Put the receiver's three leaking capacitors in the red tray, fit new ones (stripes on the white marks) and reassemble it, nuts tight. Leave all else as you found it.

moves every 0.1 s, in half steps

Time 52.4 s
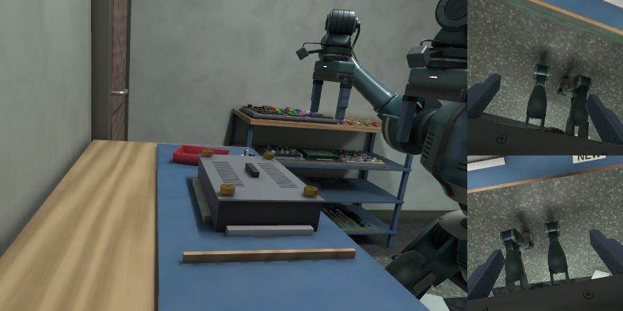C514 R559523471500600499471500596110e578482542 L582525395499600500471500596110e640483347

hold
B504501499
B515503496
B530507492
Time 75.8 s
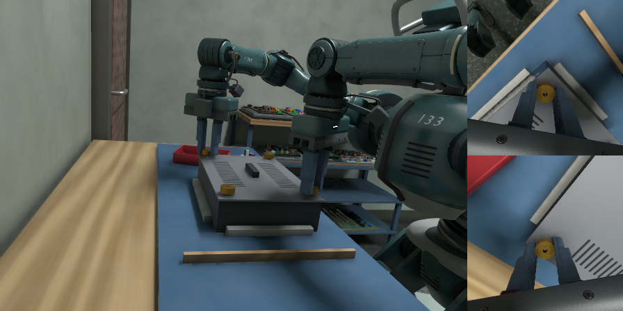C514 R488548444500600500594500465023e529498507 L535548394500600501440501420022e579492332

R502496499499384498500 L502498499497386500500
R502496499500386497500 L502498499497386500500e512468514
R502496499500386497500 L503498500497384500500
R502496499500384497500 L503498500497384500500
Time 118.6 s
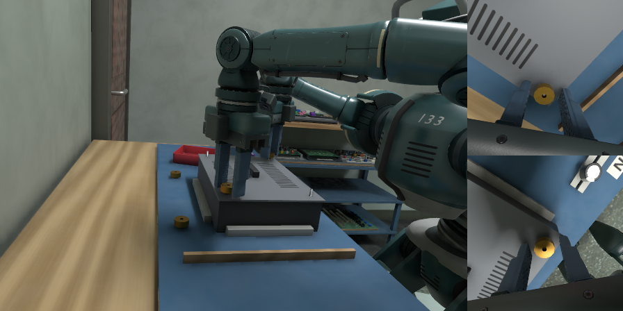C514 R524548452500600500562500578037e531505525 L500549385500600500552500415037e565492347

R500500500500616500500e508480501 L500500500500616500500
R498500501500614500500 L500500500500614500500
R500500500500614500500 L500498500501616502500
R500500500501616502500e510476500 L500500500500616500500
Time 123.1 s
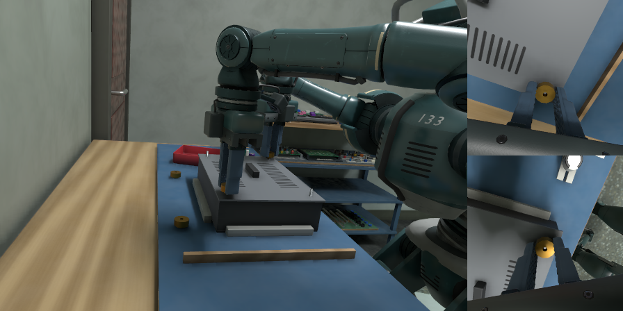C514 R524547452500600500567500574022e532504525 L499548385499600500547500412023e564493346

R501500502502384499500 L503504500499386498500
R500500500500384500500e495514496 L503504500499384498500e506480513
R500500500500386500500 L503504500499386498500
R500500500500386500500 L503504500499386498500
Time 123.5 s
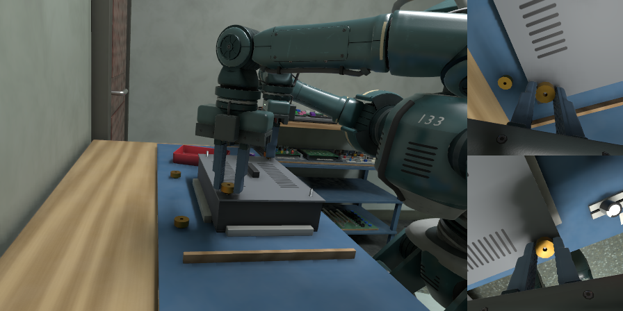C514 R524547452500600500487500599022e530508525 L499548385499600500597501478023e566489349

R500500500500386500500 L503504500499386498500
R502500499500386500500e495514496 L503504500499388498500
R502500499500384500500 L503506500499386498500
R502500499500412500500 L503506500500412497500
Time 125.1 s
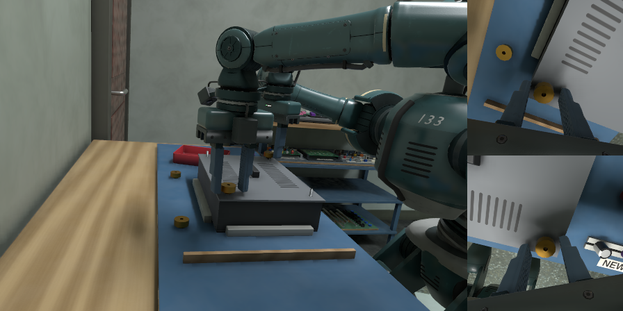C514 R524547452500600500442500581037e529511524 L500548385500600500595500532037e566487350

R500500500500614500500e507482503 L500500500500600500500
R500500500500612500500 L500500500500600500500
R500500500500612500500 L500500500500600500500
R500500500500614500500e508478504 L500500500500598500500
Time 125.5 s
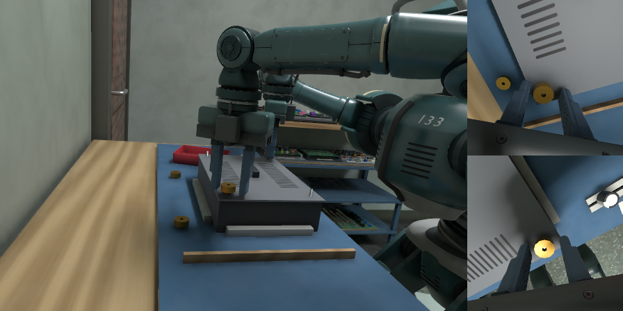C514 R524547452500600500522500598037e531507525 L500548385500600500591500459037e565491348

R500500500500616500500 L498500501502600499500
R500500500500612500500 L500500500502600499500e497512495
R500500500500612500500 L499500498501600502500
R500500500501612502500e508478501 L500500500501600502500
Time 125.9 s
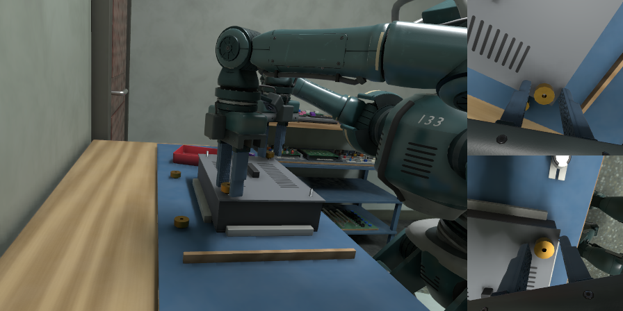C514 R524547452500600500588500547037e532503526 L500548385500600500539500408037e564494346

R500500500501614502500 L500500500500600500500
R500500500500608500500 L500500500500602500500
R500500500500568500500e507484500 L500500500500600500500
R500500500500524500463 L500500500500592500463
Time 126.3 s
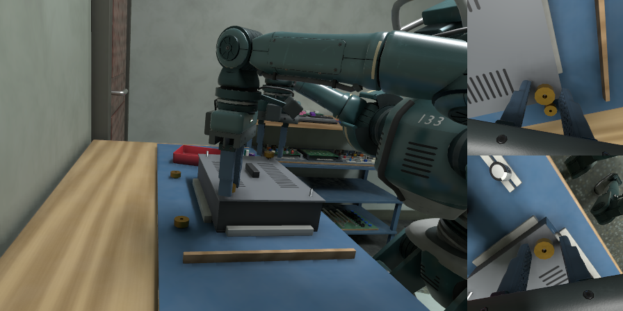C514 R524548452500600500598500478037e534499526 L500548385500600500466500406037e563497345

L500500500500560500500
hold
hold
hold
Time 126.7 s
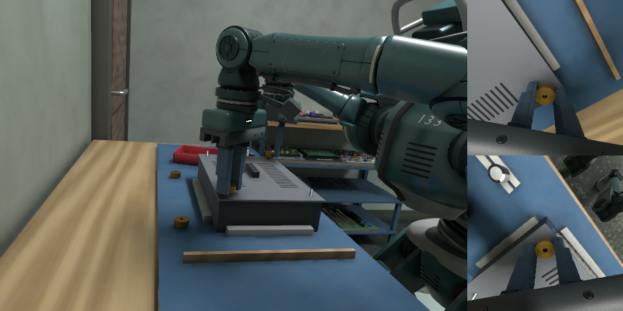C514 R524547452500600500597500476023e534498526 L500549385500600500442500418022e563499344

hold
R502500499502490499500 L498500501500494500500
R502500499500452497500 L500500503500458500500
R502500499499410498500 L500500503500420500500e505486504
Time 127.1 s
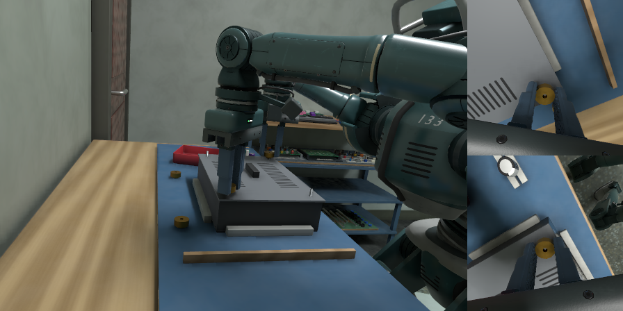C514 R524547452500600500600500500023e534499526 L500548385500600500461500408022e563498345

R503500500499390498500 L498498501500404500500
R503498500499386498500 L500498500500400500500
R502498499500384497500e493518500 L500498500500398500500
R503498500500382497500 L500498500500398500500
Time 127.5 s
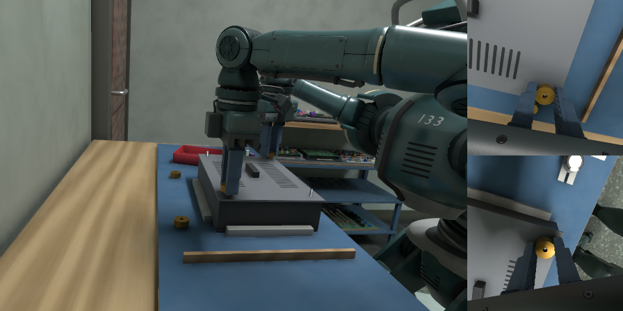C514 R524547452499600500566500575023e532504525 L500548386500600500534500406022e564495346

R503498500500386497500 L500498500500400500500e505478511
R503496500500386497500 L500498500498400501500
R503496500500386497500 L500498497499400498500
R503496500500386497500e495512496 L500498497499400498500
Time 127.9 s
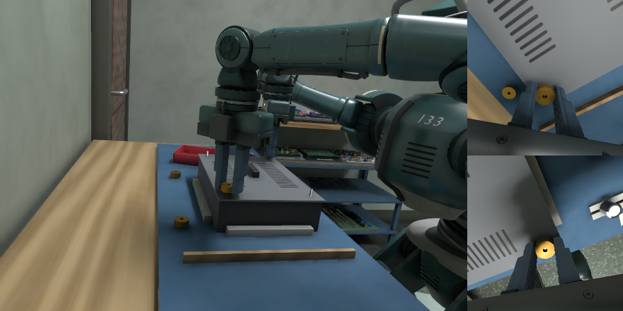C514 R524547452500600500487500599023e530508525 L500548386500600501589500454022e565491348

R503496500502386499500 L500498497497398500500
R503494500500386500500 L502498496497400500500
R503494500499384498500 L502496496497400500500
R503494500502392499500 L503496498496398498500
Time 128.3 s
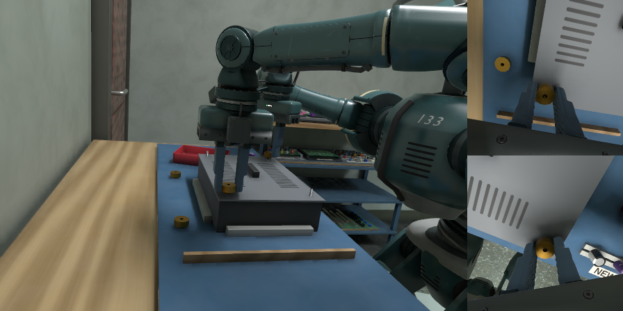C514 R524547452499600500417500556023e529512524 L499548386499600501596501527022e566488350

R503494500502434499500 L505496497498400497500
R503494500500476500500 L505496497498406497500
L505496497498442497500
hold
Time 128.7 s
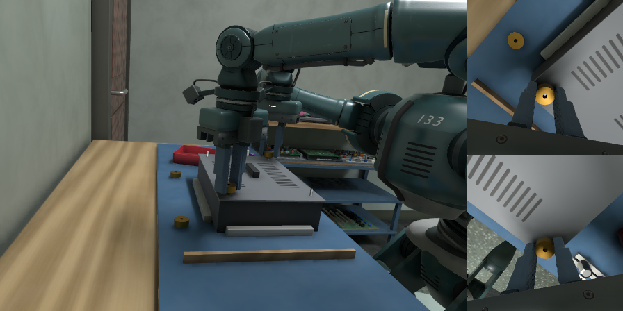C514 R524547452499600500408499538023e528514524 L499548386499600500568501573022e567485352

L505496497500496497500
hold
hold
R503494500500500500510 L506496498499502498510
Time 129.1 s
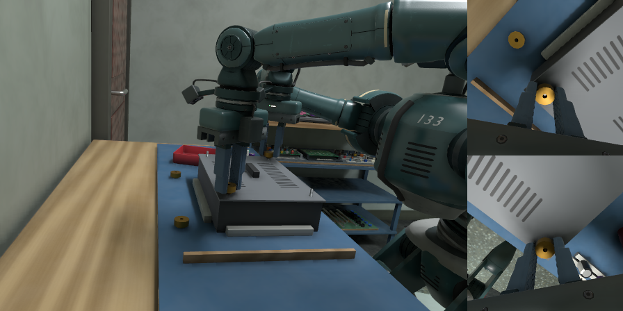C514 R524547452499600500408499538023e528514524 L499548386499600500567501574023e567485352

R503494500500500500507 L506496498499502498508
hold
hold
R497502500502508499507 L498502501500508497507
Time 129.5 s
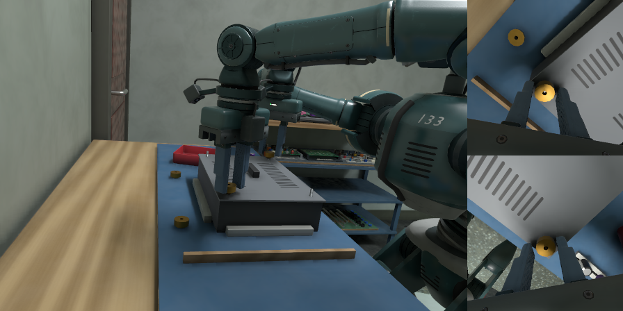C514 R524546452499600500408499539030e528513524 L500548385500600500568500573030e567484352

R500500500502544499500e504488502 L500500500502544499500e497504500
R500500500500582500500e510468507 L500500500500582500500
R500500500500598500500e514460510 L500500500500600500500
R500502500500602500500 L500502500500602500500
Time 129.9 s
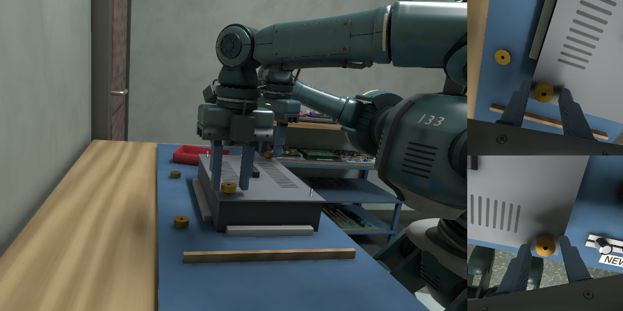C514 R524547452500600500446500584037e530508524 L500548385500600500598500521037e566486351

R500502500500602500500 L499502498501602502500
R500500500500602500500e508480504 L500500500501604502500
R500500500500602500500 L500500500500604500500
R500500500501602502500 L500500500500602500500
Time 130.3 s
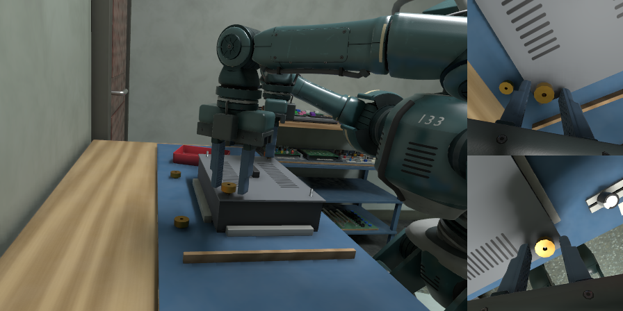C514 R524547452500600500519500598037e532504525 L500548385500600500585500447037e565491348

R500502500501602502500e508480501 L500500500502602499500
R500500500500602500500 L500500500502604499500
R500500500500604500500 L500500500501604502500
R500502500500602500500e508480501 L500502500501602502500e498510494
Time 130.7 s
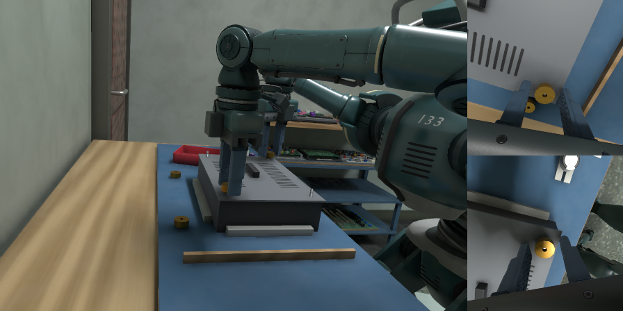C514 R524547452500600500582500557037e533500525 L500548385500600500524500403037e564495346

R500500500500602500500 L500502500500604500500
R501500502501604502500 L498500501500604500500
R500502500500604500500 L498500501500604500500
R500500500500594500463e510478500 L500500500500596500463
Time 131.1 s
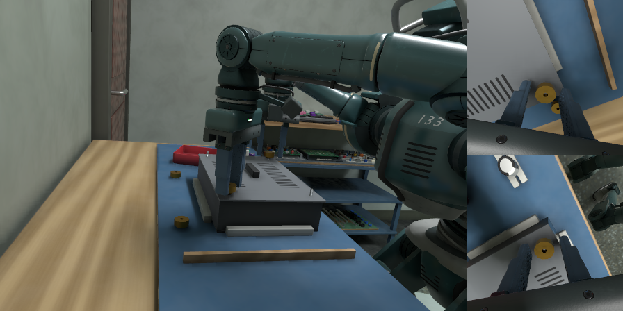C514 R524547452500600500599500484037e535496526 L500548385500600500449500414037e563498345

R500500500500558500500 L502500499500560500500
R500500500500522500500 L500500500501522502500
R500500500500504500500
hold
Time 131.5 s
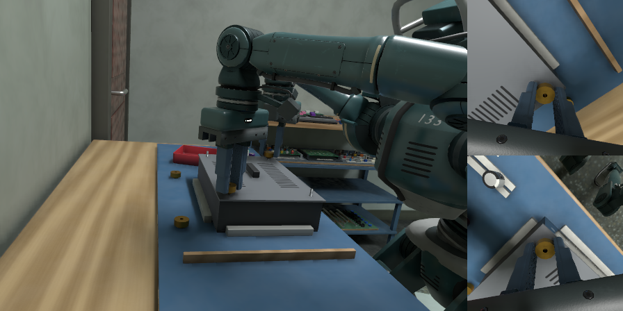C514 R524547452500600500594500467023e536494526 L500548385500600500434500425022e563499344

hold
R502500499500492500500 L500500500500492500500
R502500499500456500500 L500500500500458500500
R502500499500418500500 L500500500500418500500
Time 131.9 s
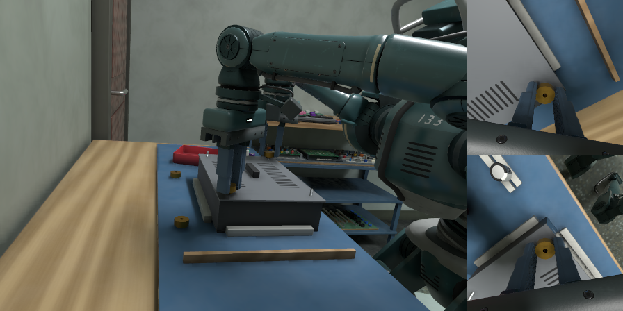C514 R524547452500600500599500488023e536495526 L500548385500600500452500412022e563498344

R502498499500400500500e492518499 L500500500500400500500e503482508
R502498499499396498500 L500500500500396500500
R502498499499396498500 L500500500500398500500
R502498499499396498500e493518500 L500500500499398498500
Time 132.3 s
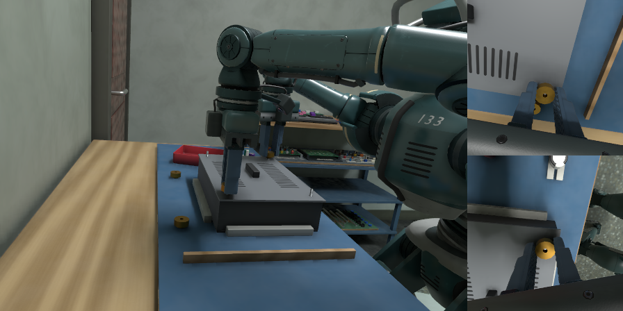C514 R524547452500600500580500560023e533500526 L500548385500600500527500404022e564495345

R502498499499396498500 L500500500499396498500
R502496499499396498500 L500500500500396500500
R503496500499396498500 L500498500500398500500
R502498499499396498500e493514497 L502498499499396498500e505478514
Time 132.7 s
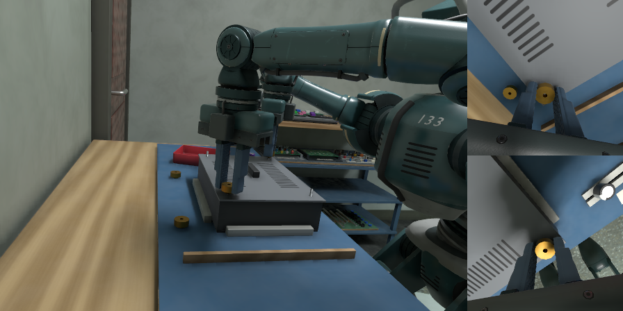C514 R524547452500600500516500599023e532504525 L500548385500600500587500450022e565492347

R503500500500396500500 L500498500499396498500
R503498500500396500500 L502498499497396500500
R502498499502396499500 L502500499500396500500
R502498499500398497500e494514495 L502500499500398500500
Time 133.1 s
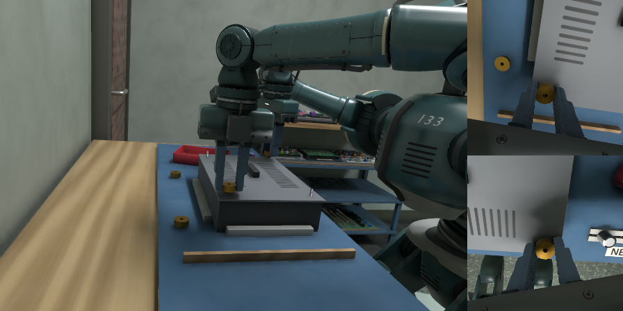C514 R524547452500600500442500581023e530507525 L500548386499600500597501526022e566488350

R502498499499398498500 L502500499499396498500
R501498502500404500500 L502498499498404497500
R501500502500438500500 L502498499499440498500
L504500499500478500500
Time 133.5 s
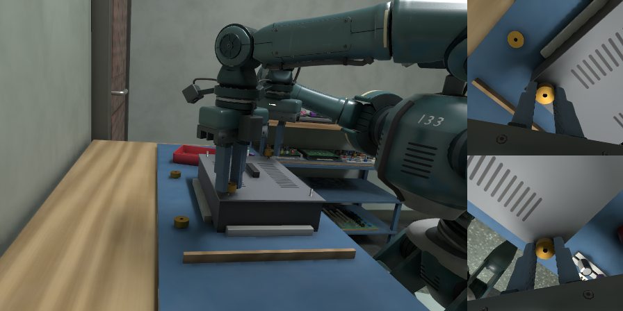C514 R524546452500600500408500538023e529510524 L499547385500600500568500573022e567485352

hold
hold
L503498498
L503496498
L504496499499502498500
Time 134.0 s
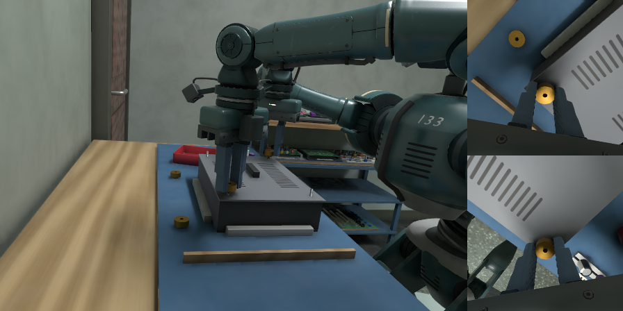C514 R524546452500600500408500539023e529510524 L499547385499600501567500574022e567485352

hold
L502498499
hold
hold
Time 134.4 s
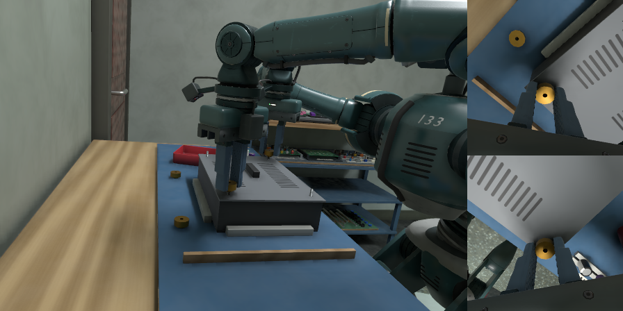C514 R524546452500600500408500539023e529510524 L499547385500600500568500574022e567485352

R499486498500508500500 L503488500
R490474497500524500500 L500478497499508498500
R469476488500554500500e500476483 L492480489500536500500
R446486479501580502500e497476475 L479488478500564500500
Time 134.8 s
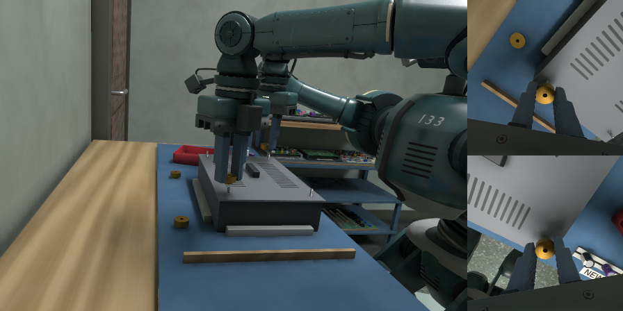C514 R519542450500600500423500564023e529507522 L498543384500600500580500560022e567485352

R434494476501592502500e494482467 L473494472500576500500
R433498474501594502500e494488467 L473498472501578502500
R433500474500596500500e493488463 L473498472501578502500
R434500476500596503500 L472500471500578500500
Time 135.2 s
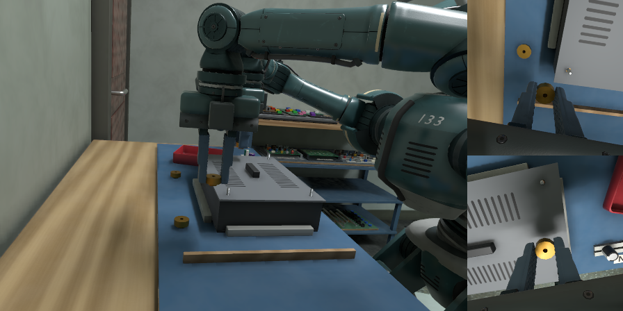C514 R505542444501600500483500599023e528504514 L493543377500600500600500507022e564490351

R434500476500596503500 L472506474500578500500
R433502474501596502500 L474512474500580500500
R433502474501596502500 L477518477501580502500
R434502476500596503500 L481524479501578502500
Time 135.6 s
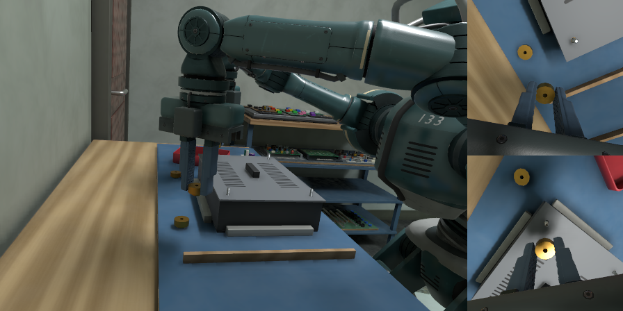C514 R490542439500600501552499585023e526503504 L487546372500600500587500450022e560496352

R434504476500596503500 L487530485501578502500
R435512477501596502500 L489534488500578500500
R442526477501594502500 L493536493500576500500e496516498
R450540481500594503500 L496538498500578500500
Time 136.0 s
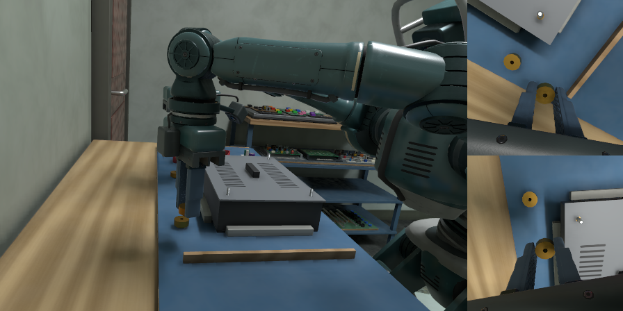C514 R477546434501600500596499529023e526504490 L485554370500600500545500411022e558501351

R465554488500596503500 L498538501501580502500
R480562492500596503500 L500536500501578502500
R492562496500594500500e497522502 L500532500501576502500
R499556498500590500500e496514505 L500530500500574500500
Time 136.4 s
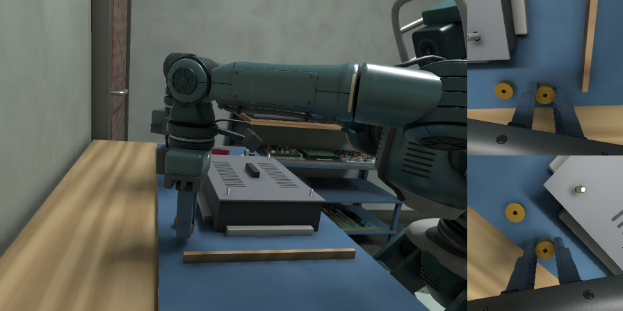C514 R473558433500600500591500460023e525510486 L485561370500600500489500401022e558505349

R501540502500570500500 L500524500500550500500
R501526502500544500500 L501518502500526500500
R500512500500520500500
R500504500 L500502500500502500500
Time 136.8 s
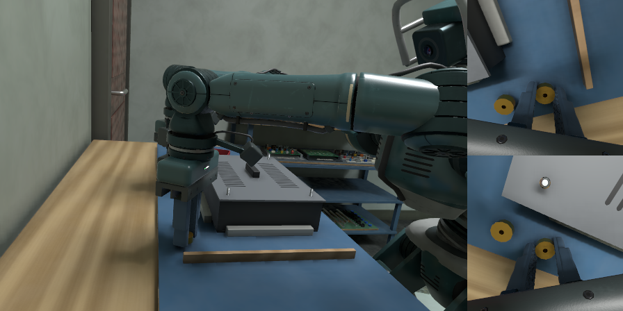C514 R473563433500600500576500435023e524512487 L485564370500600500471500404022e557507348

hold
R500504500500500500500
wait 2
R500504500500498500515 L499502498500500500516
hold
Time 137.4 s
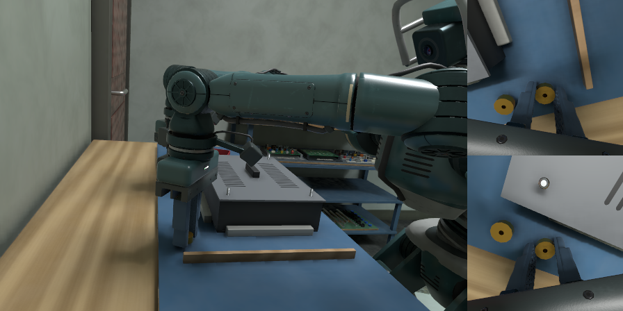C514 R473563433500600500576500435029e524512487 L485564370500600500471500404028e557507348

hold
R500500500500500500500
hold
hold
R500480500 L500478500500496500500
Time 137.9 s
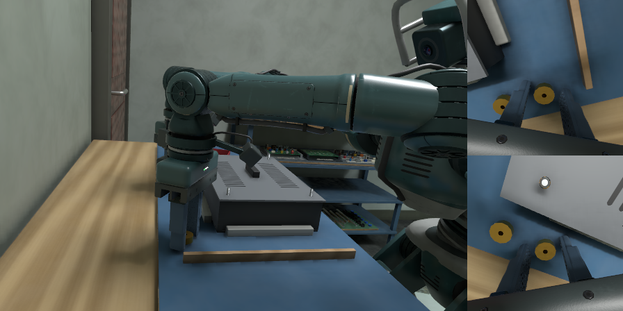C514 R473564433500600500576500435038e524512487 L485564370500600500471500404038e557507348

R500456500500502500500 L501452502500488500500
R500430500500514500500 L503424508500458500500
R500416500500532500540 L508410514500428500500
R506408501499558498540 L521414539500414500500
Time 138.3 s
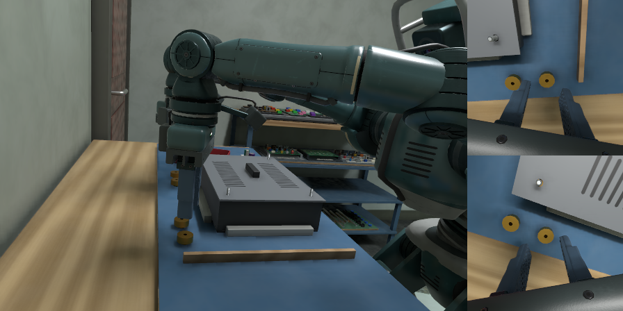C514 R473550433500600499568499427038e526506485 L486550371500600500500500400038e559501350

R511408505497580500540 L536436565499410498500
R521412512497590500540 L546464582499410498500e517452517
R532422521499592498540 L550488592499410498500
R549440531498594497540 L553498595499410498500
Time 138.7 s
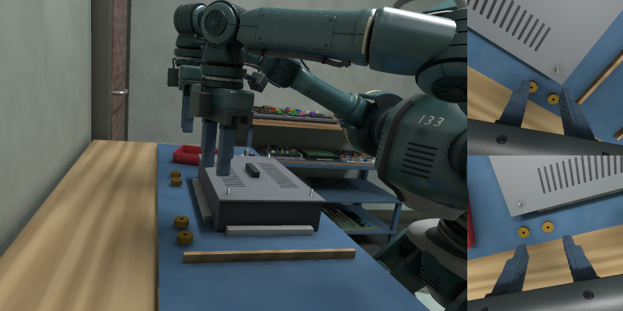C514 R478531435500600497511497401050e529497487 L495541388500600500562500422038e562490354

R565460540498594497540 L554500597500410500500
R574482546497592495540e520462601 L553502595500410500500
R578496548498592494540 L551506593500408500500
R579502549498594494533 L545522581499408498500
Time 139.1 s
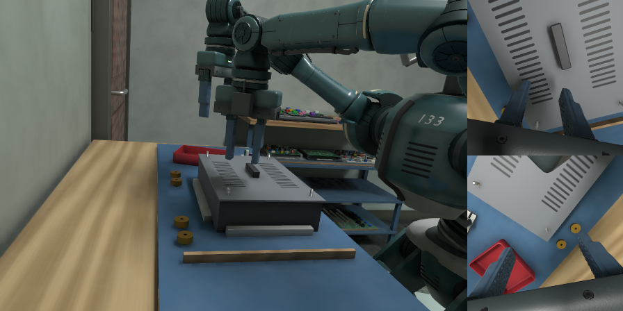C514 R493526445500600495445496417086e534488508 L506541409499600500597501478038e564482361

R574502546498592494500 L535536563499414498500
R560500536499592491500 L520538535502442499500
R542502524499586491500 L506532513503474500500
R523502511499554496500 L500520500502492499500
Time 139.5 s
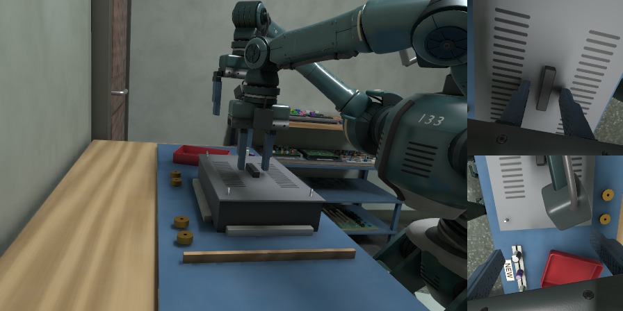C514 R506526453501600492405499470110e540485522 L511549418500600500598500521038e564480366

R508502504500520497500 L500506500500498500500
L500500500
hold
R499500498
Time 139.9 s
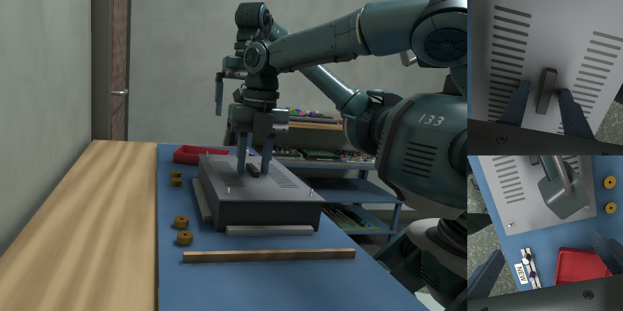C514 R507526453502600492402500479110e541484522 L511549418500600500598500522038e564480366

hold
L500500500500500500462
hold
hold
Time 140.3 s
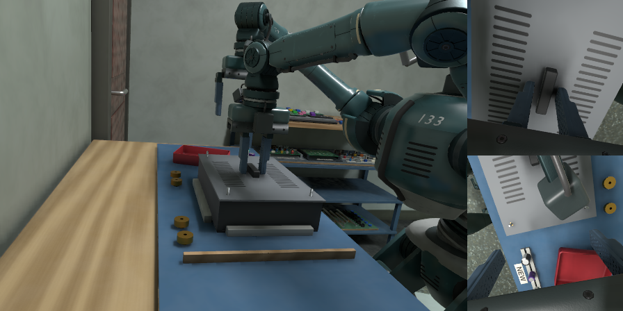C514 R507526453502600493402500478110e541484522 L511549418500600500598500522024e564480366

hold
hold
hold
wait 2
L500494500
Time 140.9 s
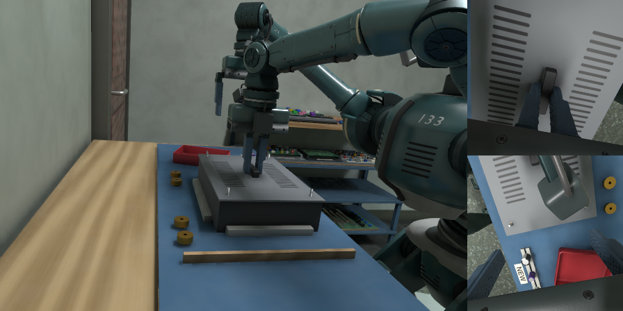C514 R507526453502600493402500478110e541484522 L511549418500600500598500522013e564480366

L500482500
L499470496
L504464488
L507468465
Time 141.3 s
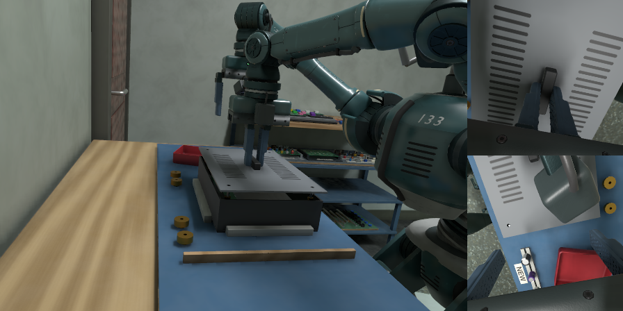C514 R507526453502600492402500478110e541484522 L511544417500600500598500522013e566479366

L514476434
L520488410
L522494403e543494433
L522498403
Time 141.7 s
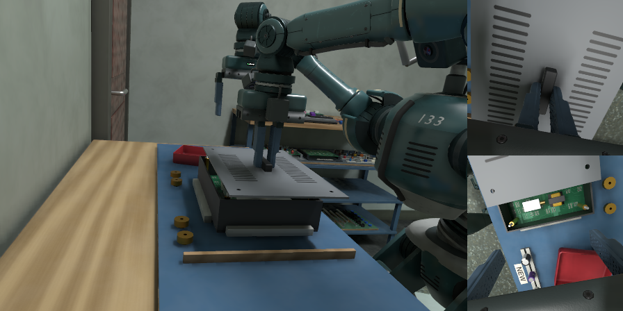C514 R507526453502600492402500478110e541484522 L515541400500600500598500522013e573477352

L523498401
L523500398
L523498401
L522498403e545526436
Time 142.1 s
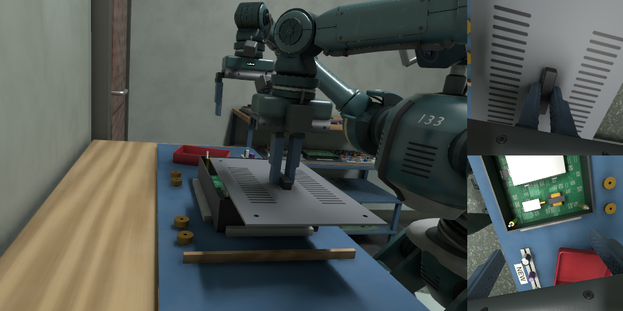C514 R507526453502600492402500478110e541484522 L520541378500600500598500522013e584480338

L521498402e544538434
L521504402e542546438
L520510400e542550441
L518528411e537546452
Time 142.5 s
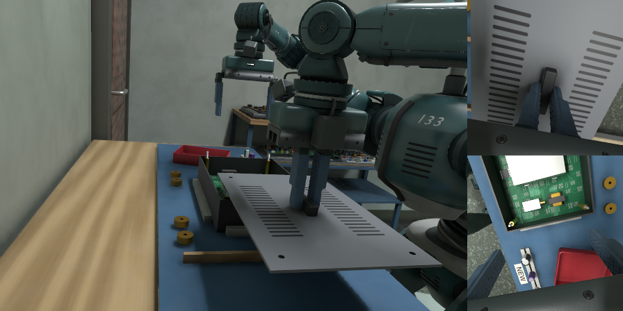C514 R507526453502600492402500478110e541484522 L525542356500600500598500522013e593489324

L514554434e528548460
L509568457e516552467
L505564479e505540479
L501550494e501520492
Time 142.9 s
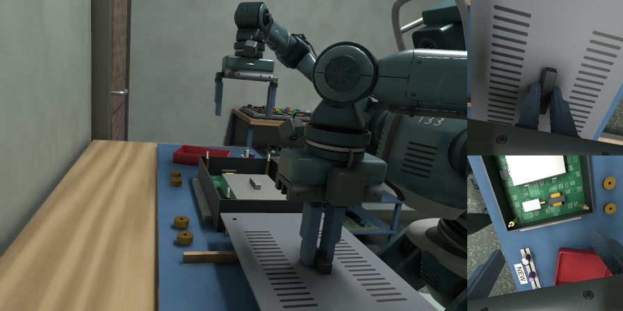C514 R507526453502600493402500478110e541484522 L527556345500600500598500522013e597499317

L501532502
L500516503
L500506500501500502500
hold
